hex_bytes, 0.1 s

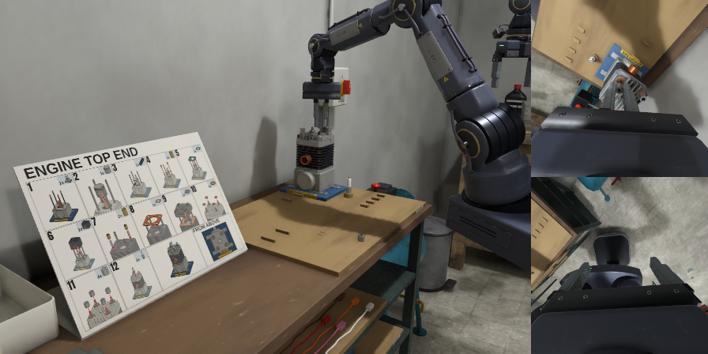R 726 88 1335, 0 100 0, 96 0 29, 110. L 167 207 1339, -1 100 -1, -99 -1 12, 13. Base. Camera 1298, 0 27 96, 100 0 0

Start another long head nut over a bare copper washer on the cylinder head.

8008008008008008000007FE80A81B800800800FF5800800800
